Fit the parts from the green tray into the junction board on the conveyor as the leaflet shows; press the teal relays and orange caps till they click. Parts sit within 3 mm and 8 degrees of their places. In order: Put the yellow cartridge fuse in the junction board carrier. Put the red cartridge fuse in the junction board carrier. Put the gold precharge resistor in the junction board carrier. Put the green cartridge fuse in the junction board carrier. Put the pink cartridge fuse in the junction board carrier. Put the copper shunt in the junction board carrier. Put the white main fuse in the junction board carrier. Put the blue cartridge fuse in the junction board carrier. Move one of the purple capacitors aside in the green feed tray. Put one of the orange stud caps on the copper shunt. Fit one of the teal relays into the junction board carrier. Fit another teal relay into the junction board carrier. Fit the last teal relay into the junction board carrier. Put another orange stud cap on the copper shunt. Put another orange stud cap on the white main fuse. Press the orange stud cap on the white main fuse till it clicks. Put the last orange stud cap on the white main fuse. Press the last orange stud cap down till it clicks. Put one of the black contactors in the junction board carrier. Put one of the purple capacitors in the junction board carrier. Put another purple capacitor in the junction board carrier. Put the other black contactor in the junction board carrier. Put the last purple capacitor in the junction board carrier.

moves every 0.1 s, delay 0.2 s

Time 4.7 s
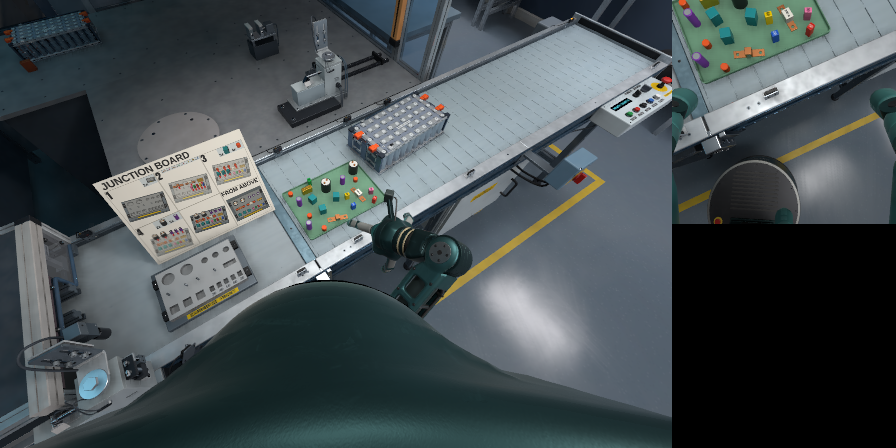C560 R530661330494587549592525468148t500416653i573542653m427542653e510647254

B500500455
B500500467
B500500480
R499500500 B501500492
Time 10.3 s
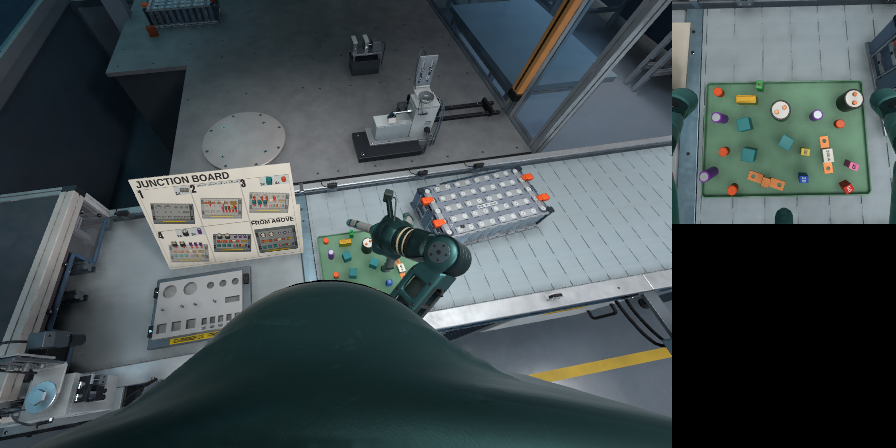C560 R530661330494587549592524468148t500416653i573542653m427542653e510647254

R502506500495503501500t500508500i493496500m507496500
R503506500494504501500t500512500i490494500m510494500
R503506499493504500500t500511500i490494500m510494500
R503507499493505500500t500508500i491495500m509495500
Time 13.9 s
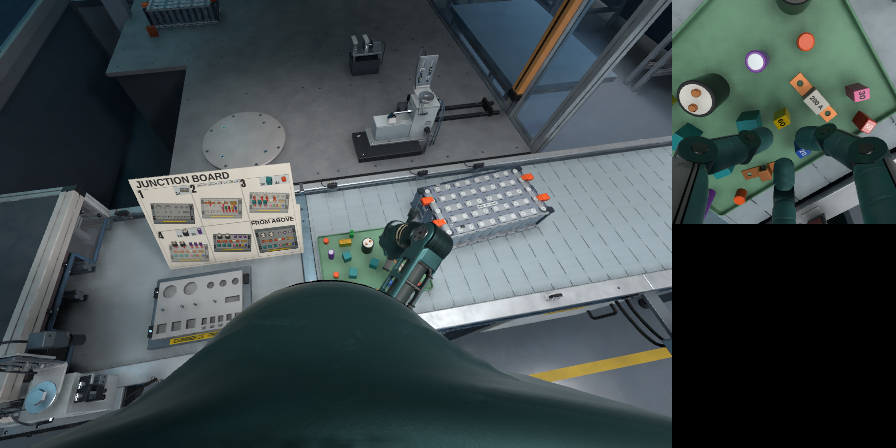C560 R541690327500600500551500414022t500481652i517510652m483510653e512646260

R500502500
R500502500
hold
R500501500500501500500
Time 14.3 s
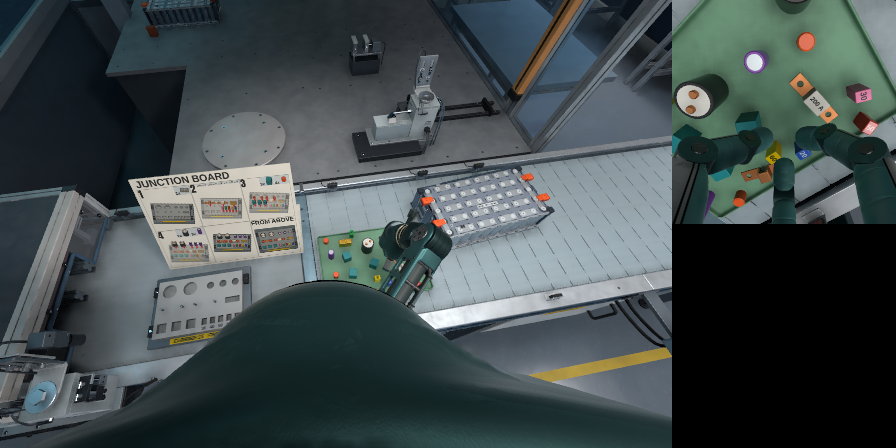C560 R541691327500600500551500414022t500481652i517510652m483510653e512646260

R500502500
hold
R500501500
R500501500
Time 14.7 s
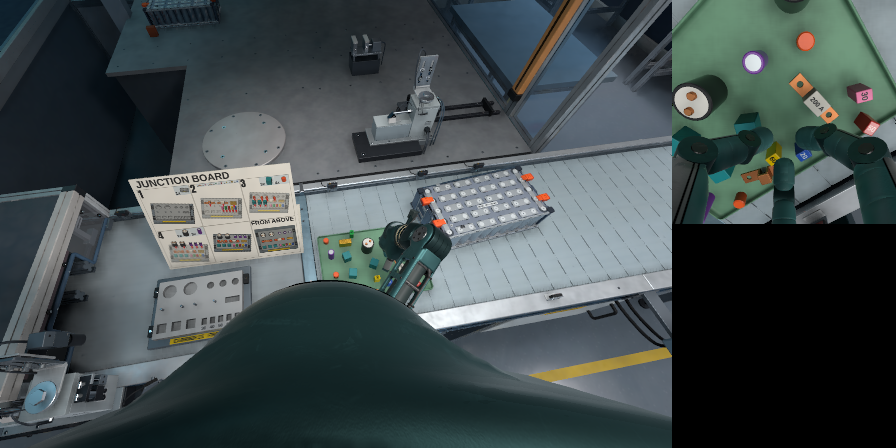C560 R541691327500600500550500413023t500481652i517510652m483510653e512646259

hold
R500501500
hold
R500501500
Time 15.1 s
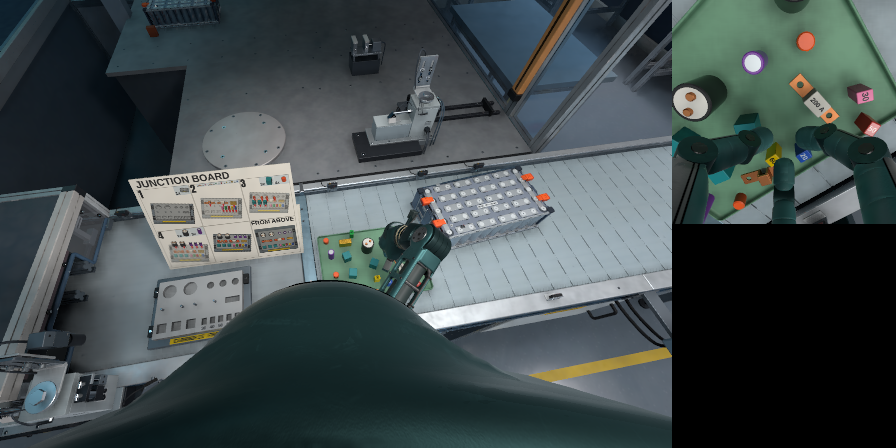C560 R541692327500600500550500413023t500481652i517510652m483510653e512646259

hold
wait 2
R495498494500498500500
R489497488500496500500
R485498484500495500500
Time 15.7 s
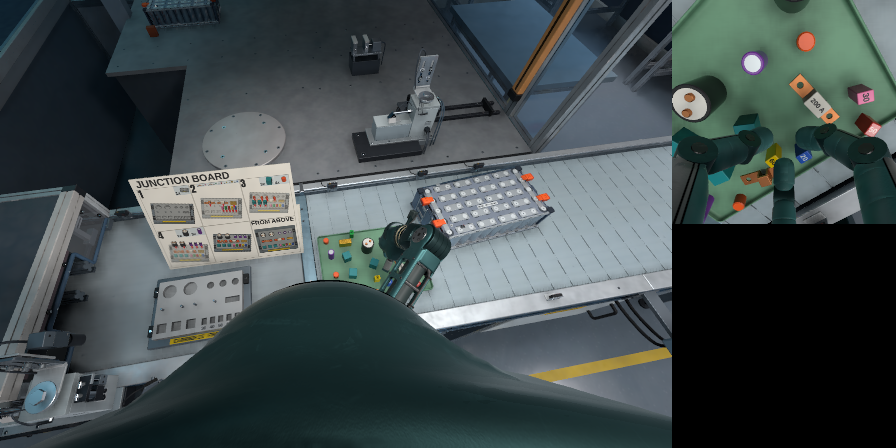C560 R541692327500600500550500414023t500481652i517510652m483510653e511646259

R484499482500494500500
R487501485500494500500
R490503490500496500500
R495503495500498500500
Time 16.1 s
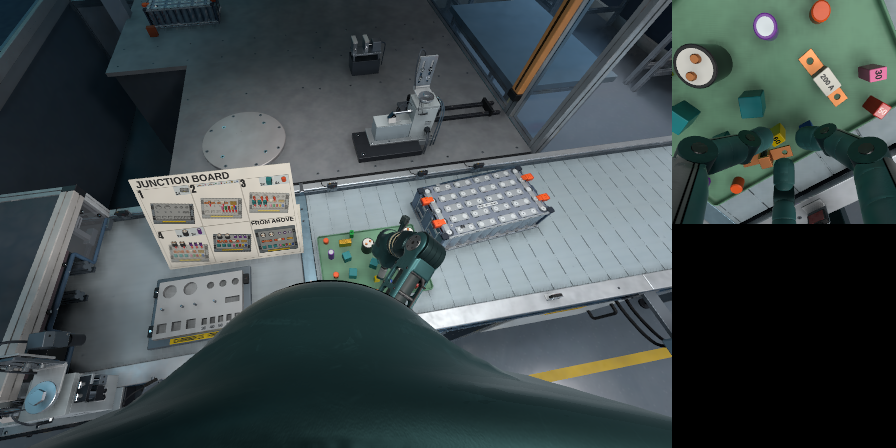C560 R535691320500600500557500418023t500481652i517510652m483510653e506647253

R499501499
hold
hold
R500509500500499500500
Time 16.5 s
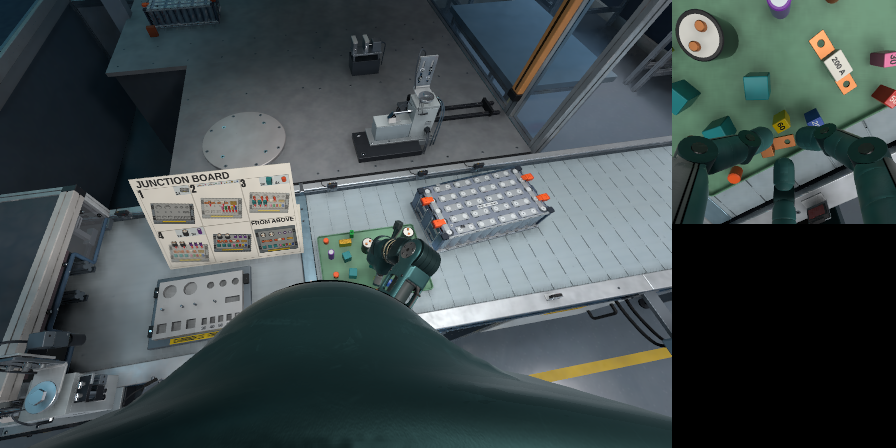C560 R533692318500600500560500420023t500481652i517510652m483510653e505648251

R500518500
R500522500500499500500
R500521500
R500517500
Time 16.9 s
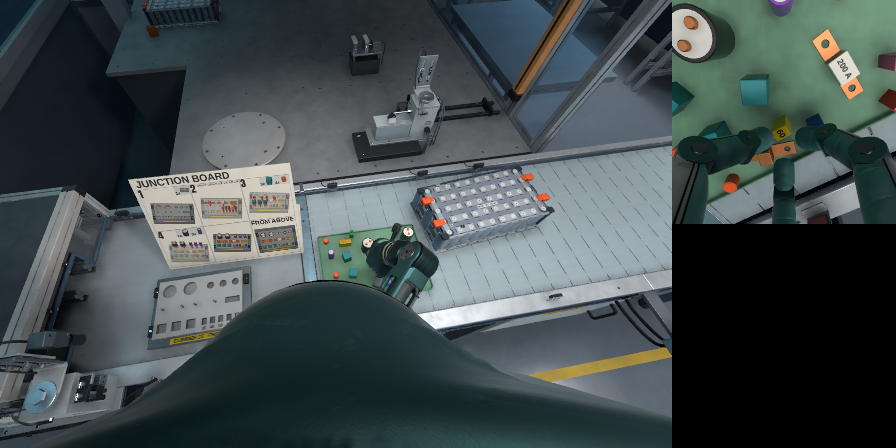C560 R533700318500600500561500421023t500481652i517510652m483510653e505648251

R500512500
R500506499
hold
R500500500
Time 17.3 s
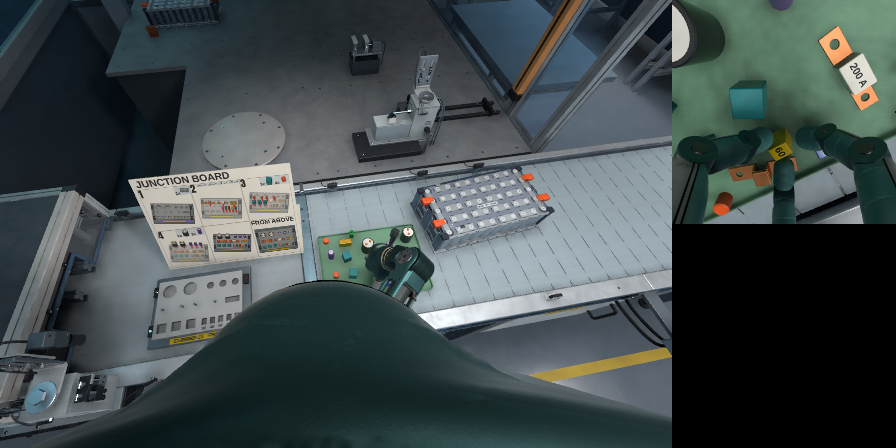C560 R533704318500600500561500421023t500481652i517510652m483510653e505648250

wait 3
Rt500505500i496498500m504497500
hold
Rt500505500i496498500m505497500
Rt500500501i496498500m501500500
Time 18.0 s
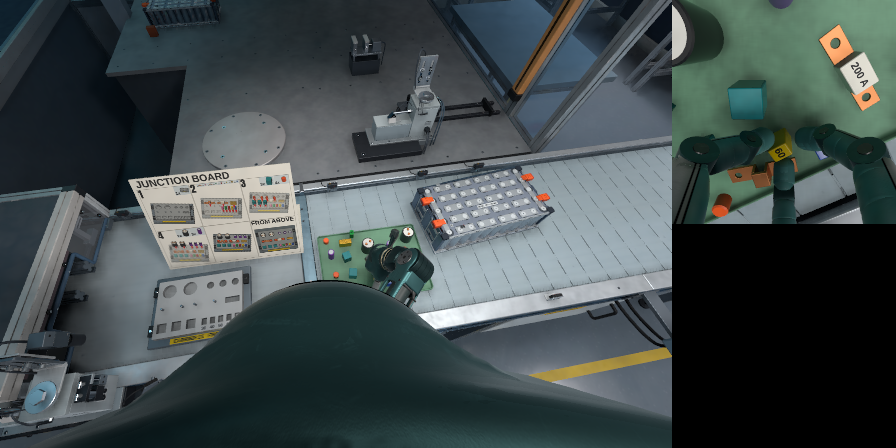C560 R533704318500600500561500421017t500484652i515509652m486508653e505648250

Rt500501500i499500500m502499499
Rt500505498i496498498m506496497
Rt500509495i493496495m510494494
Rt500510495i491495495m512493494
